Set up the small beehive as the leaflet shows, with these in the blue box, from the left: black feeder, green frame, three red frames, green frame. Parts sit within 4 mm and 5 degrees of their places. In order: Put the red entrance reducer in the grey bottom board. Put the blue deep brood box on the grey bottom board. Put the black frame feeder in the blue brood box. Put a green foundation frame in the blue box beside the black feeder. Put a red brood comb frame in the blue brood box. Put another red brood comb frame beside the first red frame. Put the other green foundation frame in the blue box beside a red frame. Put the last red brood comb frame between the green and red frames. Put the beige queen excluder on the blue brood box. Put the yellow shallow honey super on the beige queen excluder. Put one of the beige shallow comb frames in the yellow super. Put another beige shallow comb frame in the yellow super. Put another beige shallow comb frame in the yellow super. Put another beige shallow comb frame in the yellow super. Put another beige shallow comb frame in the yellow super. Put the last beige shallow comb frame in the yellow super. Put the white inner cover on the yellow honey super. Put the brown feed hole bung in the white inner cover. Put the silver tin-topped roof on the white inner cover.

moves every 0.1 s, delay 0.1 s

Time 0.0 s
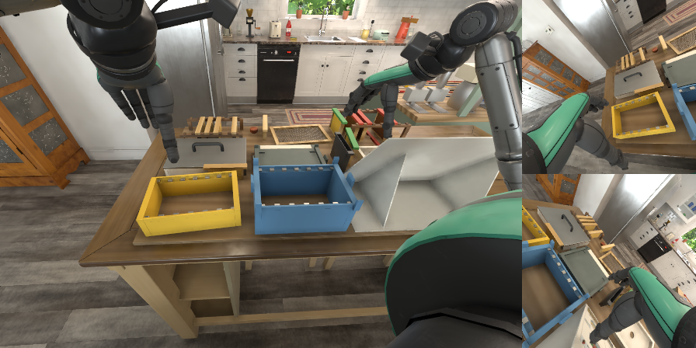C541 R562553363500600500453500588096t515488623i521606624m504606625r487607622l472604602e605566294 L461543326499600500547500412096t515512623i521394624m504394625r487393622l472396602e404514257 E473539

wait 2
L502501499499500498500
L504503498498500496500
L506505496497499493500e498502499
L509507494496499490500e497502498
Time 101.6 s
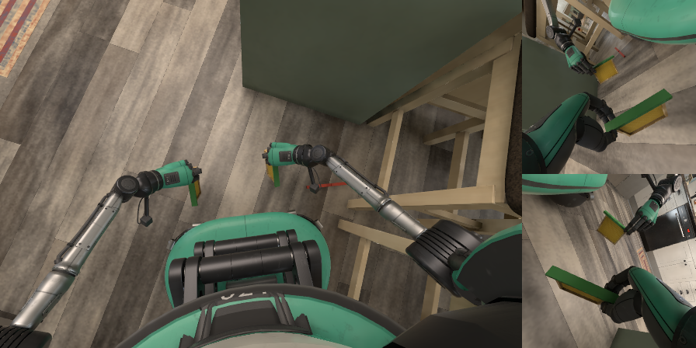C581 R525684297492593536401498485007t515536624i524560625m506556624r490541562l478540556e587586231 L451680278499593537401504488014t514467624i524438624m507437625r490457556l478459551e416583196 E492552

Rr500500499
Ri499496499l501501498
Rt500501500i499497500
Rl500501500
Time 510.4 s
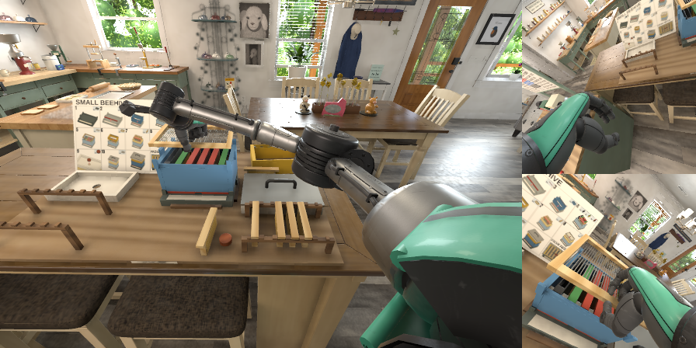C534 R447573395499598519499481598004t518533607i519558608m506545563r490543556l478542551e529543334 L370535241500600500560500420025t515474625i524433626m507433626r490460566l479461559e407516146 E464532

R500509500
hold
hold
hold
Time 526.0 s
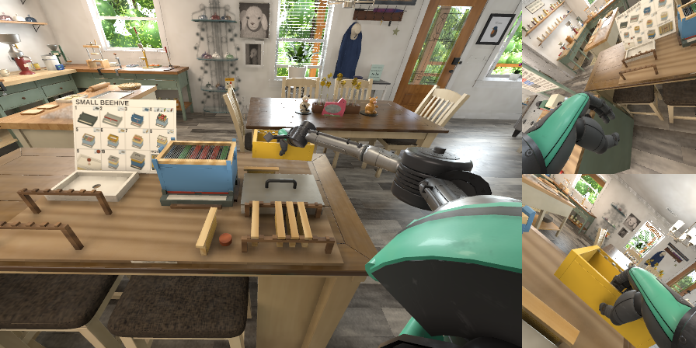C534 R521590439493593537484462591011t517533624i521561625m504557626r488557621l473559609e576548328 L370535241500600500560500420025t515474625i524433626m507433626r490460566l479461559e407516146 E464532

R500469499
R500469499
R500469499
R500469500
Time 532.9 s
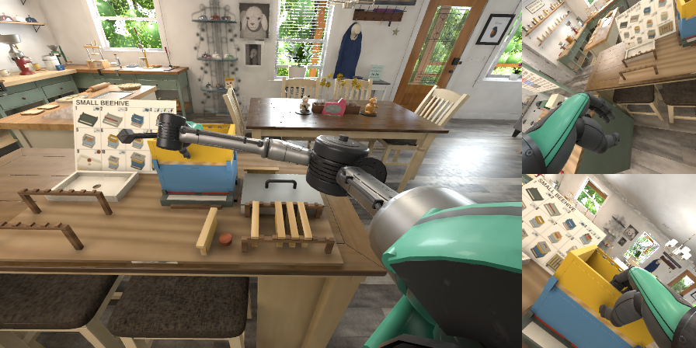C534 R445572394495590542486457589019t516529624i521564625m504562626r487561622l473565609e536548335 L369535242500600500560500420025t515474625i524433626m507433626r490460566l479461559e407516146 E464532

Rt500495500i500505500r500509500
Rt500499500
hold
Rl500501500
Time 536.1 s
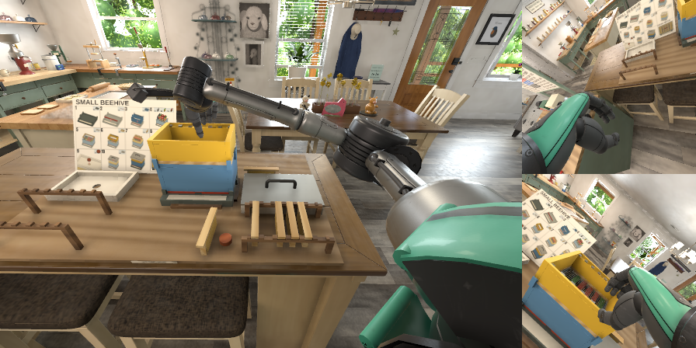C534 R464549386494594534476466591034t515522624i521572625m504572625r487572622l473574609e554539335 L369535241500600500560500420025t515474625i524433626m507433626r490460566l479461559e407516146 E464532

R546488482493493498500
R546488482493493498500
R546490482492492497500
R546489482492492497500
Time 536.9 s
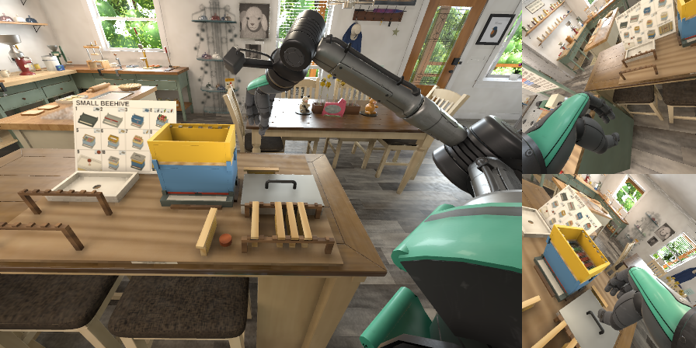C534 R504541370497599515454485588034t515522624i521572625m504572625r487572622l473574609e591534320 L369535242500600500560500420025t515474625i524433626m507433626r490460566l479461559e407516146 E464532

R546488482492493498500
R545489482493492497500
R542490484494493498500
R536490486494494498500e517501479
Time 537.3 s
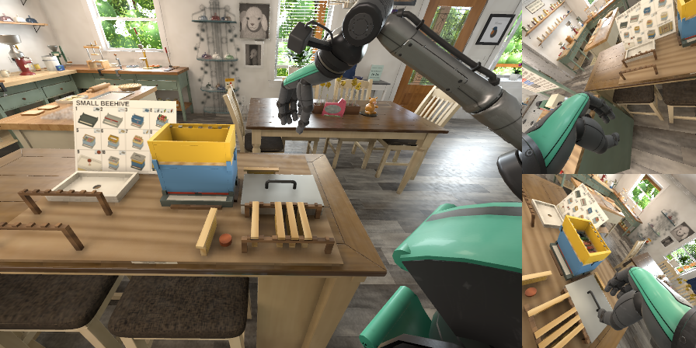C534 R523537362499600506444495583034t515522624i521572625m504572625r487572622l473574609e603532307 L369535242500600500560500420025t515474625i524433626m507433626r490460566l479461559e407516146 E464532

R527492490495496498500
R518495494496497499500
R508498497
hold
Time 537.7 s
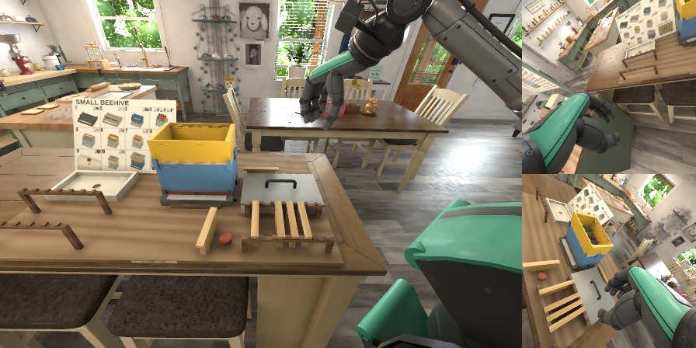C534 R531534358500600501440500580034t515522624i521572625m504572625r487572622l473574609e607532302 L370535241500600500560500420025t515474625i524433626m507433626r490460566l479461559e407516146 E464532

R500500500
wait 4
R500500501
hold
hold
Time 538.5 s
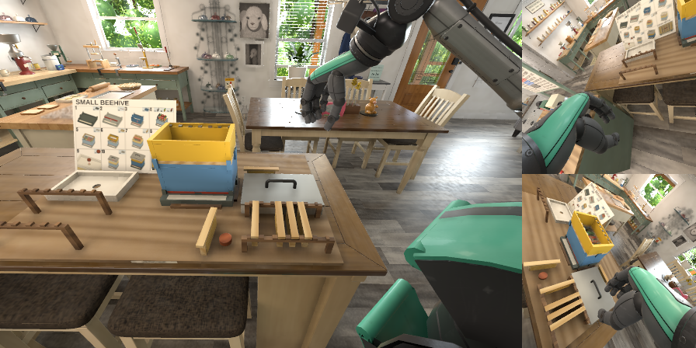C534 R531534359501600500440500580034t515522624i521572625m504572625r487572622l473574609e607532302 L370535241500600500560500420025t515474625i524433626m507433626r490460566l479461559e407516146 E464532

hold
B500501498
B500503494
B499505487
B499508480
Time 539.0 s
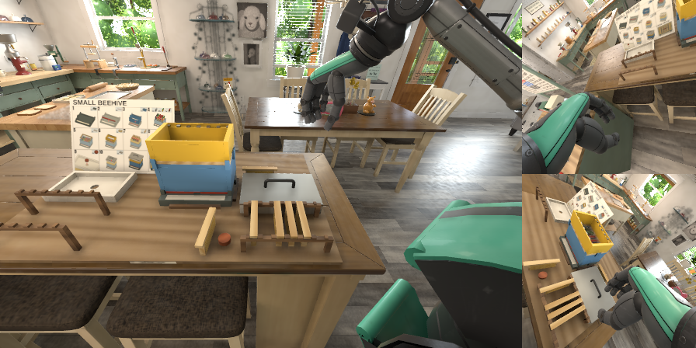C534 R531534359501600500440500580034t515522624i521572625m504572625r487572622l473574609e606532302 L369535241500600500560500420025t515474625i524433626m507433626r490460566l479461559e407516146 E464532

B499512473
B498515466
B498517460
B498519454
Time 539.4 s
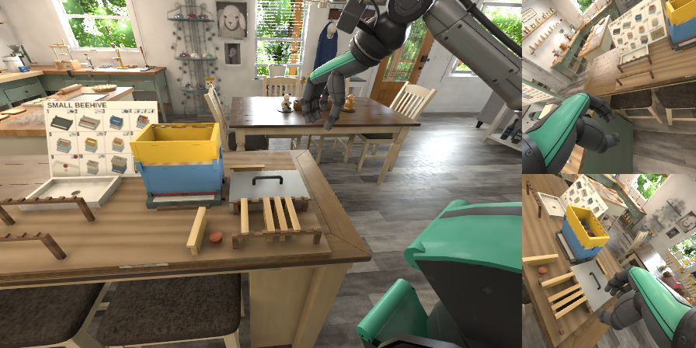C534 R531534359501600500440500580034t515522624i521572625m504572625r487572622l473574609e606532302 L369535241500600500560500420025t515474625i524433626m507433626r490460566l479461559e407516146 E464532

B498522447
B498525442
B498527437
B498528433
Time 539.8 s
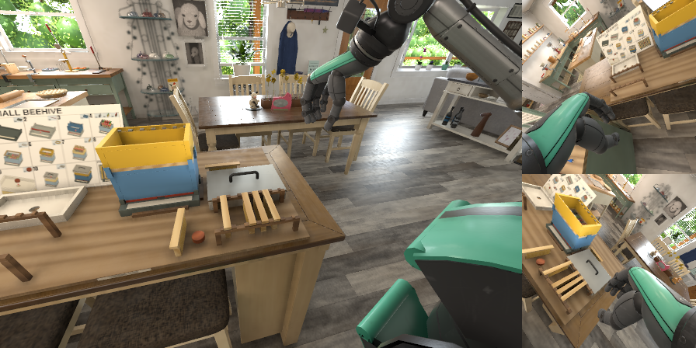C534 R531534359500600500440500580034t515522624i521572625m504572625r487572622l473574609e606532302 L369535241500600500560500420025t515474625i524433626m507433626r490460566l479461559e407516146 E464532

B498530429
B498532425
B498533422
B498534419
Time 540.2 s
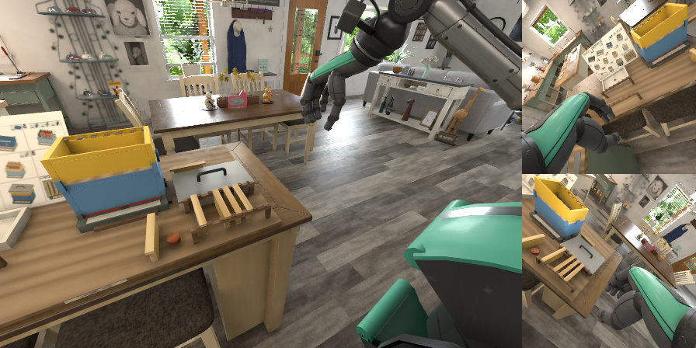C534 R531534359500600500441500580034t515522624i521572625m504572625r487572622l473574609e606532302 L369535241500600500560500420025t515474625i524433626m507433626r490460566l479461559e407516146 E464532

B498535417
B498536417
B498536416
B498535416
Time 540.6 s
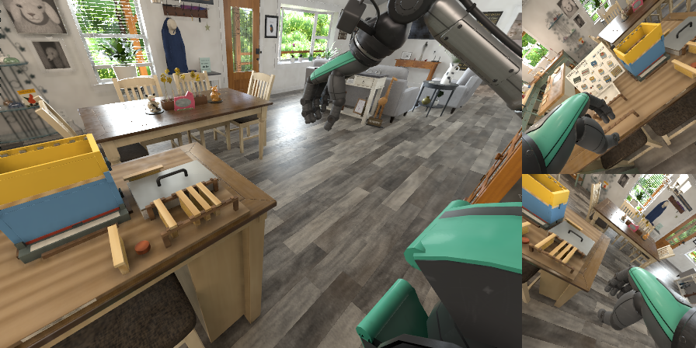C534 R531534359500600500440500580034t515522624i521572625m504572625r487572622l473574609e606532302 L369535242500600500560500420025t515474625i524433626m507433626r490460566l479461559e407516147 E464532

B498535416
B498535418
B498534419
B497533422
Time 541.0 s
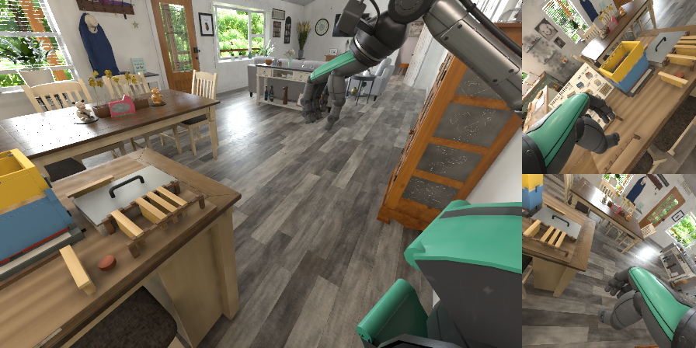C534 R531534359500600500440500580034t515522624i521572625m504572625r487572622l473574609e607532302 L369535241500600500560500420025t515474625i524433626m507433626r490460566l479461559e407516147 E464532

B497532425
B498531428
B498529432
B498527436
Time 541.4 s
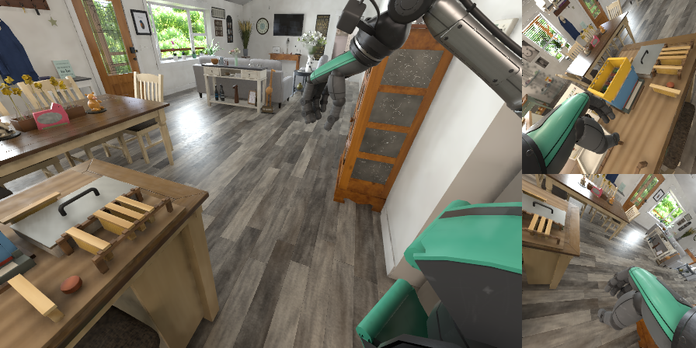C534 R532534359500600501441500580034t515522624i521572625m504572625r487572622l473574609e607532302 L370535242500600500560500420025t515474625i524433626m507433626r490460566l479461559e407516147 E464532

B498525441
B498522447
B498520453
B498518459
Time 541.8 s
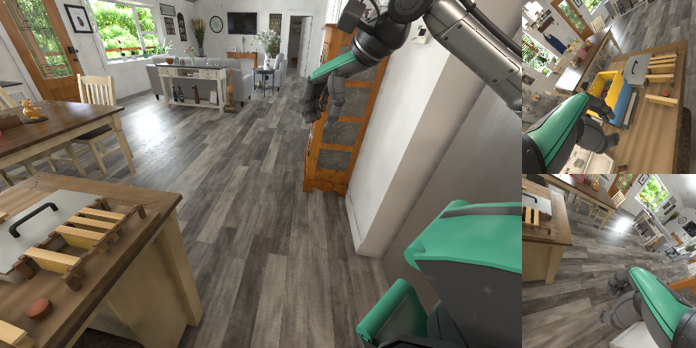C534 R531534359500600501440500580034t515522624i521572625m504572625r487572622l473574609e607532302 L370535241500600500560500420025t515474625i524433626m507433626r490460566l479461559e407516147 E464532

B499515465
B499511472
B499509478
B499506485
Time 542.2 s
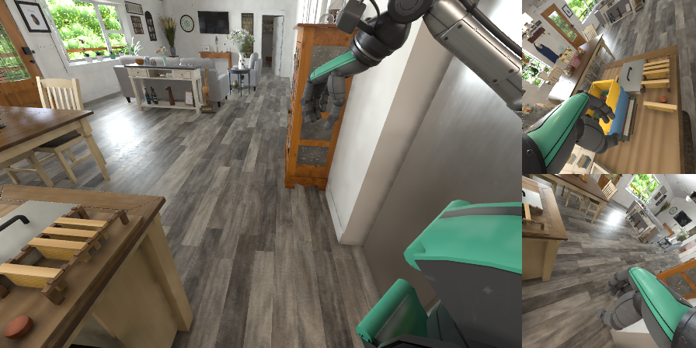C534 R531534359501600500440500580034t515522624i521572625m504572625r487572622l473574609e607532302 L370535241500600500560499420025t515474625i524433626m507433626r490460566l479461559e407516147 E464532

B500503493
hold
hold
hold
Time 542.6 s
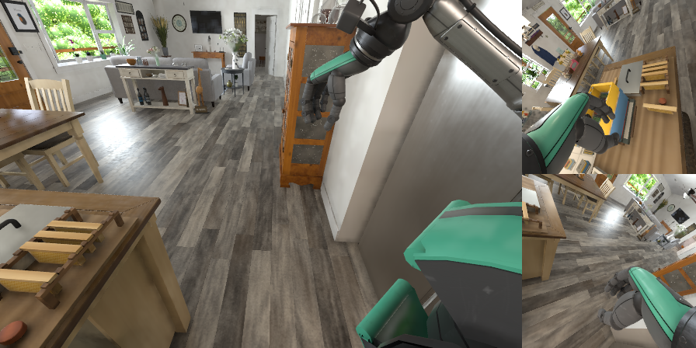C534 R531534359501600500440500580034t515522624i521572625m504572625r487572622l473574609e607532302 L370535241500600500560500420025t515474625i524433626m507433626r490460566l479461559e407516146 E464532

hold
hold
E502500
E517500
E545500
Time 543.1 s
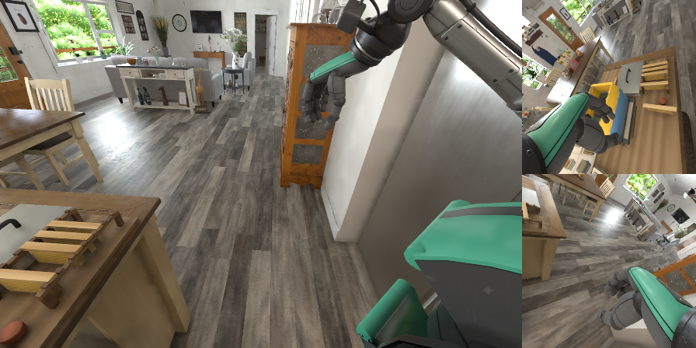C534 R532534359501600500441500581034t515522624i521572625m504572625r487572622l473574609e607532302 L370535242500600500560500420025t515474625i524433626m507433626r490460566l479461559e407516147 E465532

E578500
E610500
E633500
E645500
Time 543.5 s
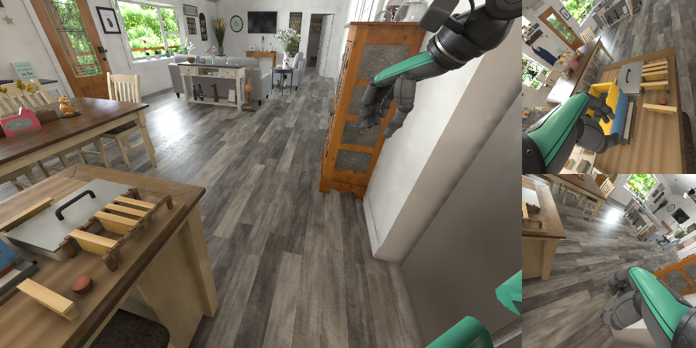C534 R574534340501600500472500596034t515522624i521572625m504572625r487572622l473574609e625532262 L382535286500600500529500404025t515474625i524433626m507433626r490460566l479461559e384516183 E484532

E645500
E633500
E610500
E578500
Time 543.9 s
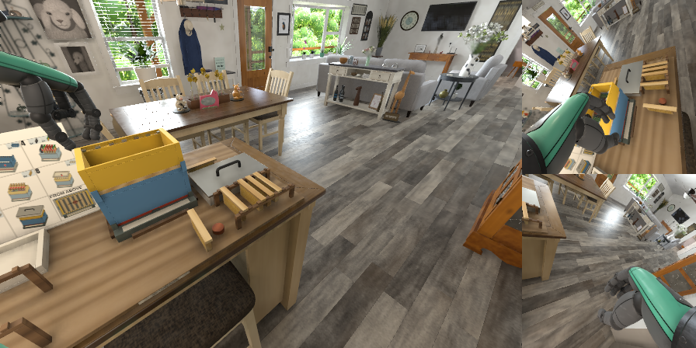C534 R625534278501600500532500595034t515522624i521572625m504572625r487572622l473574609e621532185 L436535344500600500469500405025t515474625i524433626m507433626r490460566l479461559e379516259 E519532

hold
hold
hold
hold
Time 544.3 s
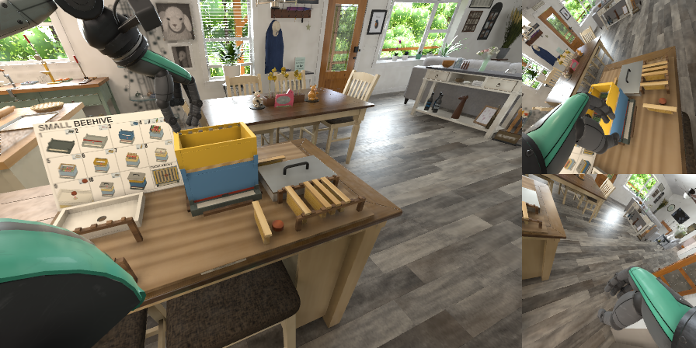C534 R632534252501600500550500586034t515522624i521572625m504572625r487572622l473574609e610532161 L460535355500600500450500413025t515474625i524433626m507433626r490460566l479461559e388516283 E531532

hold
hold
hold
L508507502500502500500t500503500i500497500m500496500
L517516505501505501500
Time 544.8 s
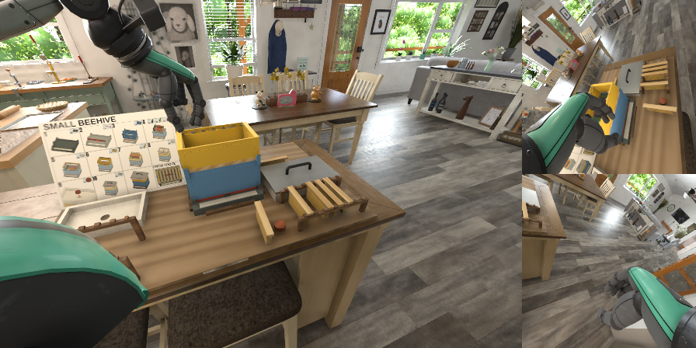C534 R632534252501600500551500586034t515522624i521572625m504572625r487572622l473574609e610532161 L462536355500600500449500414026t515474625i524433626m507433626r490460566l479461559e388517284 E531532

L526525509502508502500
L533530511502510501500
L535534512502510501500
L535534511503510502500e522559544
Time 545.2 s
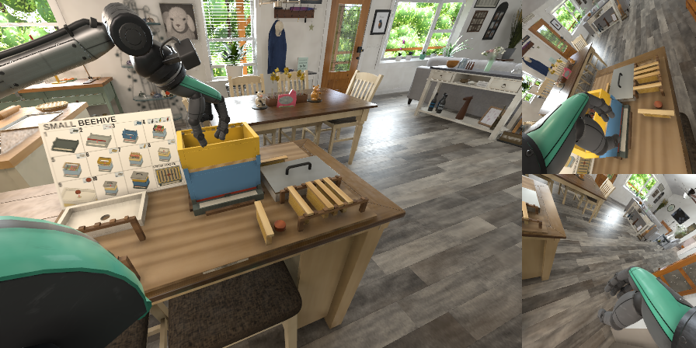C534 R632534252501600500551500586034t515522624i521572625m504572625r487572622l473574609e609532161 L475548360497600502438500422032t515476625i524430626m507429626r490460566l479461559e392527297 E531532

L536534511503510501500e531565541
L537533511503511501500e532552531
L537534511503511502500
L537533510503511502500
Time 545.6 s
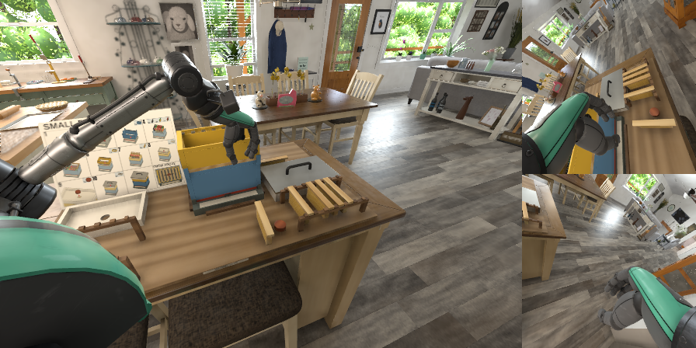C534 R632534252501600500551500586034t515522624i521572625m504572625r487572622l473574609e610532161 L491563365495600506426501433032t515477625i524430626m507429626r490460566l479461559e406551312 E531532

L536533510503510502500
L535534511503510501500
L535534511502511501500
L535534511502511501500
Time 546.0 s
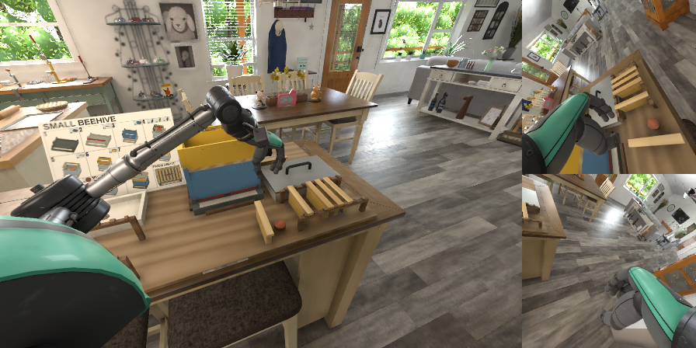C534 R632534252501600500551500586034t515522624i521572625m504572625r487572622l473574609e610532161 L506578370494599510416500446032t515477625i524430626m507429626r490460566l479461559e418561318 E531532

L535534511503510501500
L535533511503510501500
L532530510503510501500
L527526509503509501500
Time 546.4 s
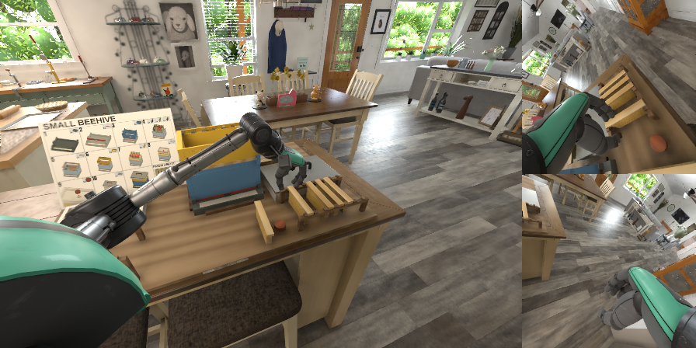C534 R632534252501600500551500586034t515522624i521572625m504572625r487572622l473574609e609532161 L521592374493599514409499460032t515477625i524430626m507429626r490460566l479461559e431568320 E531532

L520520507502506501500
L512513505502504500500
L505506503
hold
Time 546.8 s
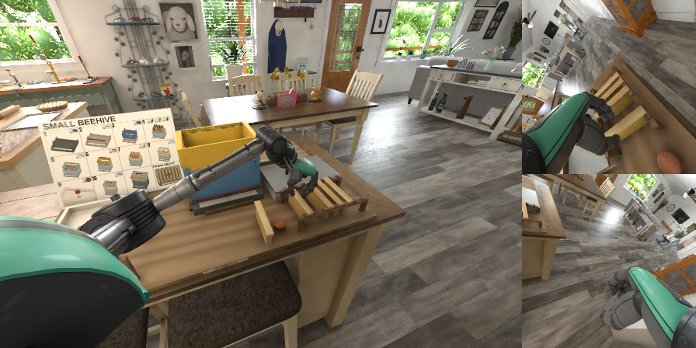C534 R632534252501600500551500586034t515522624i521572625m504572625r487572622l473574609e609532161 L527599377493598517406500466032t515477625i524430626m507429626r490460566l479461559e437571321 E531532

L500500500500500500500
L500499500
hold
hold
L500508500
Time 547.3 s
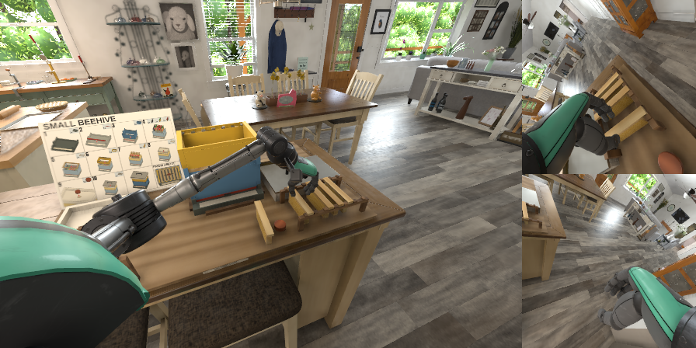C534 R632534252501600500551500586034t515522624i521572625m504572625r487572622l473574609e609532161 L528599377493598517406499466032t515477625i524430626m507429626r490460566l479461559e437571321 E531532

L500516500
L500518500
L500514500
L500507500
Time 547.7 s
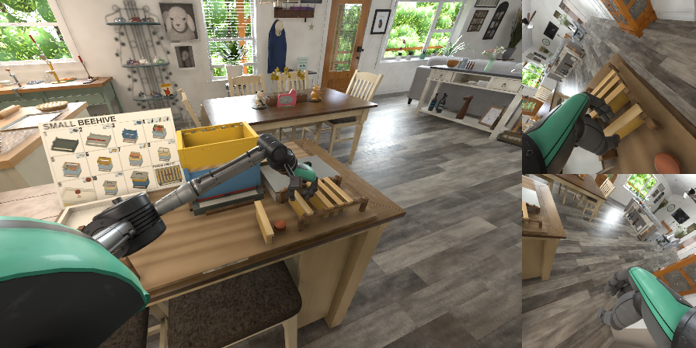C534 R632534252501600500551500586034t515522624i521572625m504572625r487572622l473574609e610532161 L528605377493598517406499466032t515477625i524430626m507429626r490460566l479461559e437573320 E531532

hold
hold
Lt500496500i500504500m500504500
Lt500493500i500506500m500506500
Li500507500m500506500
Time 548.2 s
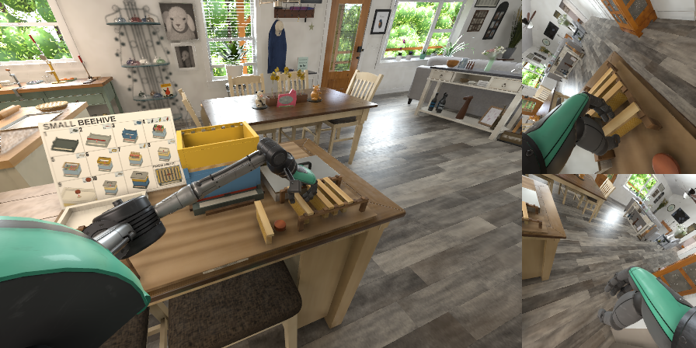C534 R632534252501600500551500586034t515522624i521572625m504572625r487572622l473574609e610532161 L528606377493598517406500466028t515475625i524432626m507431626r490460566l479461559e437573320 E531532

Lt500494500i500506500m500506500
Lt500499499i500502499m500502499
Lt500495499i500503499m499503499r500500499l500499499
Lt500491497i499505498m499504498r500500497l501500497
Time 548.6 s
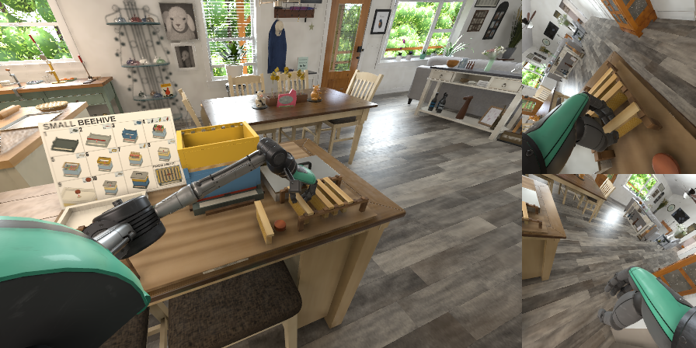C534 R632534252501600500551500586034t515522624i521572625m504572625r487572622l473574609e610532161 L528606377493598517406500466018t515470625i524437626m507437626r490460566l479461559e437573320 E531532

Li499504499
Li499505499r500500497l501499497
Lm500504498r500500497l501499497
hold
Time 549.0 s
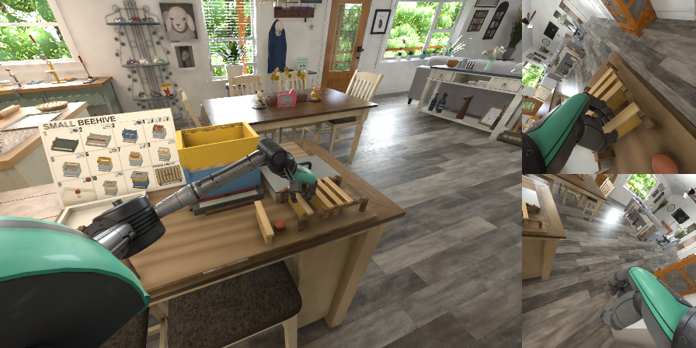C534 R632534252501600500551500586034t515522624i521572625m504572625r487572622l473574609e610532161 L528606377493598517406500466016t515469624i524438626m506437625r490460563l479461556e437573320 E531532

Lr500500497l500500498
hold
L500498500t501492498r500499497l500500498
L500491500
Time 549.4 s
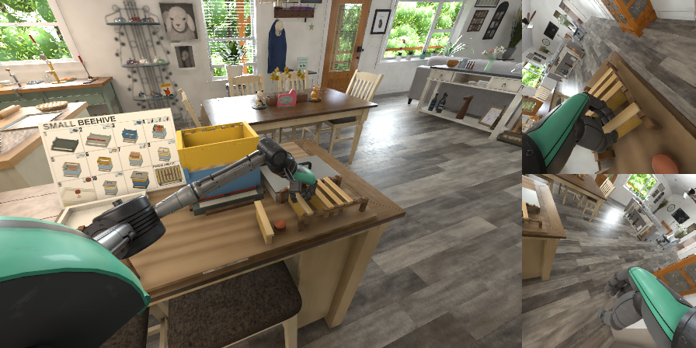C534 R632534252501600500551500586034t515522624i521572625m504572625r487572622l473574609e610532161 L528606377493598517406499466016t515469624i524438626m506438625r490460560l479460553e437573320 E531532

L500482500
L500475500r499499498l500499499
L500472500499500501500
L500471500
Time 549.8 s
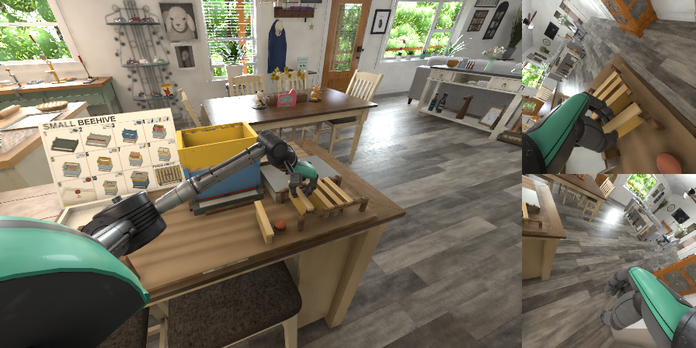C534 R632534252501600500551500586034t515522624i521572625m504572625r487572622l473574609e610532161 L528598377493598517406499466016t515469624i524438626m506438625r490459557l479460552e438570322 E531532

L500471500500500500500
L498471500m500503499r500498499l500499499
L497472501
L495472502
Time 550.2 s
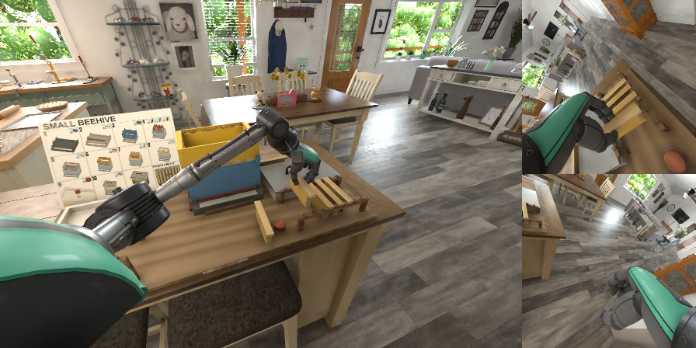C534 R632534252501600500551500586034t515522624i521572625m504572625r487572622l473574609e609532161 L527585377493598517406499466016t515469624i524438626m506438625r490458556l478459551e439566324 E531532

L492472503
L486468505
L481464507
L476462509
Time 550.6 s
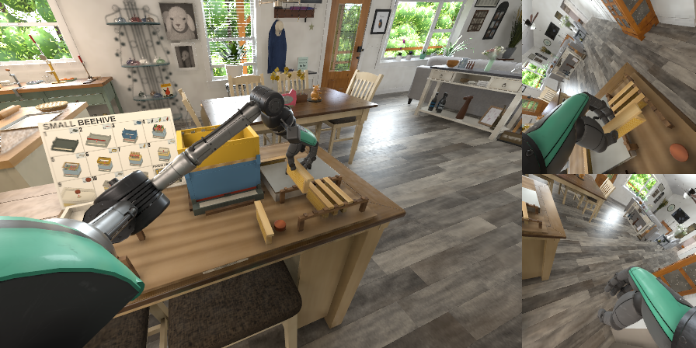C534 R632534252501600500551500586034t515522624i521572625m504572625r487572622l473574609e609532161 L523572379493598517406499466016t515469624i524438626m506438625r490457556l478458551e438560326 E531532

L472460511
L471459511
L471459511
L472459511
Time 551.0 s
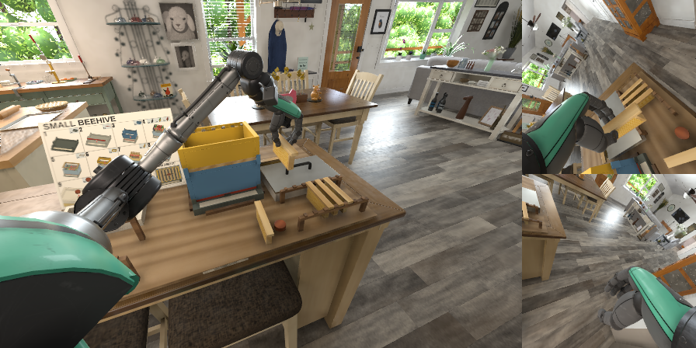C534 R632534252501600500551500586034t515522624i521572625m504572625r487572622l473574609e610532161 L511555383493598517406499466016t515469624i524438626m506438625r490457556l478458551e436553328 E531532

L472459511
L471459511
L471460510
L468464511
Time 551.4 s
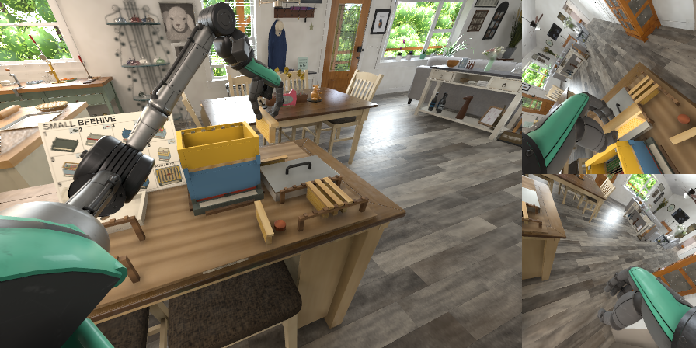C534 R632534252501600500551500586034t515522624i521572625m504572625r487572622l473574609e610532161 L498537388493598516406499466016t515469624i524438626m506438625r490457556l478458551e436543329 E531532

L464470513
L460487515e487486497
L457505517
L456517517
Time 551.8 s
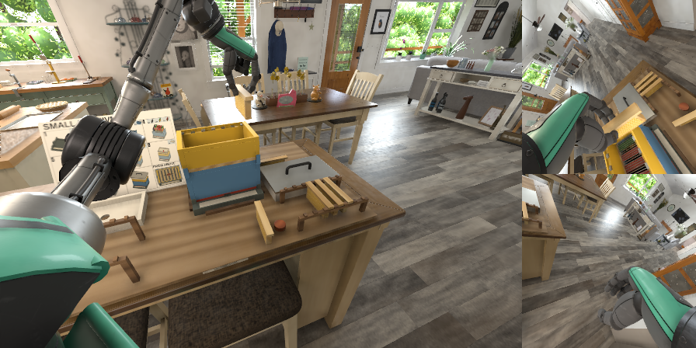C534 R632534252501600500551500586034t515522624i521572625m504572625r487572622l473574609e609532161 L482528394493598516406499466016t515469624i524438626m506438625r490457556l478458551e431538328 E531532

L457522516
L458523516
L459523515
L461522514
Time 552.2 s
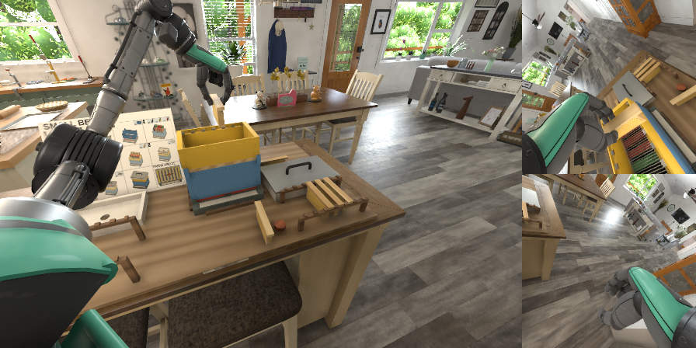C534 R632534252501600500551500586034t515522624i521572625m504572625r487572622l473574609e610532161 L463538400493598516406499466016t515469624i524438626m506438625r490457556l478458551e423541325 E531532

L465519513
L475514509
L485508506
L494503503
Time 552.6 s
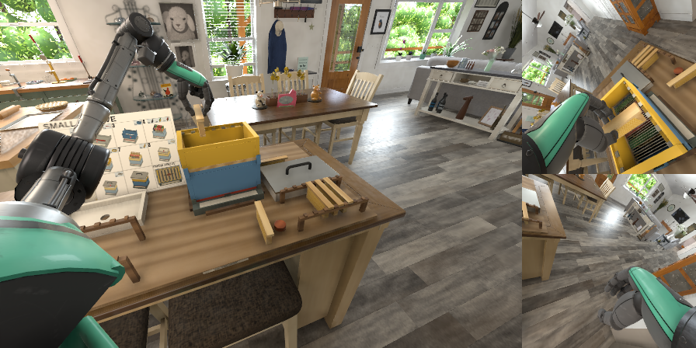C534 R632534252501600500551500586034t515522624i521572625m504572625r487572622l473574609e610532161 L450545405493599516406499466016t515469624i524438626m506438625r490457556l478458551e420541323 E531532

L499500500
hold
hold
hold
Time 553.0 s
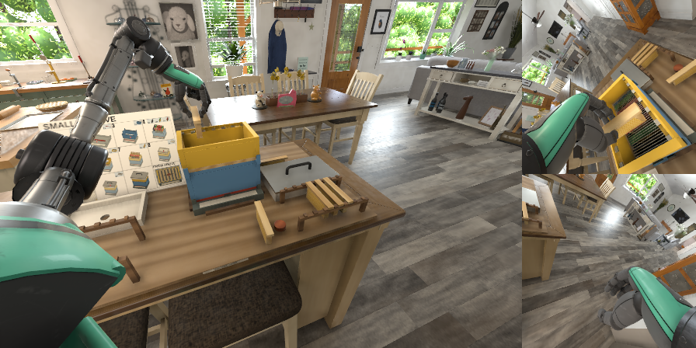C534 R632534252501600500551500586034t515522624i521572625m504572625r487572622l473574609e609532161 L449546405493598516406499466016t515469624i524438626m506438625r490457556l478458551e420541323 E531532

L500506500500499500500
L500513500499499500500
L500522500
L500527500
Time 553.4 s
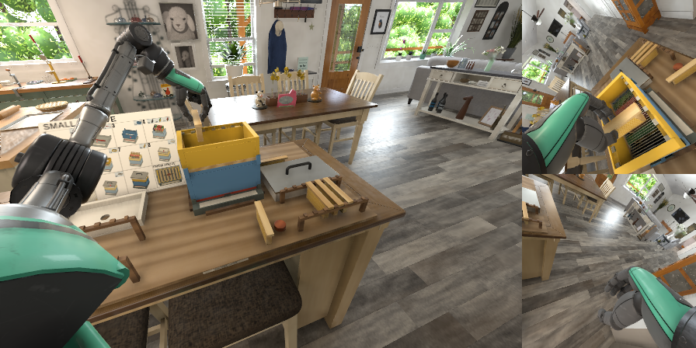C534 R632534252501600500551500586034t515522624i521572625m504572625r487572622l473574609e609532161 L449551406493599515406499465016t515469624i524438626m506438625r490457556l478458551e418544322 E531532

L499527500
L500523500
L500517500
L500511499
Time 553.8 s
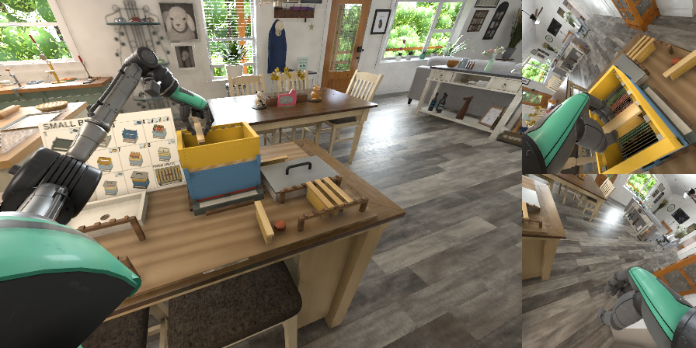C534 R632534252501600500551500586034t515522624i521572625m504572625r487572622l473574609e610532161 L449561406493599515406499465016t515469624i524438626m506438625r490457556l478458551e415548319 E531532

L500505499
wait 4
L500500500
L500500500500499500500
hold
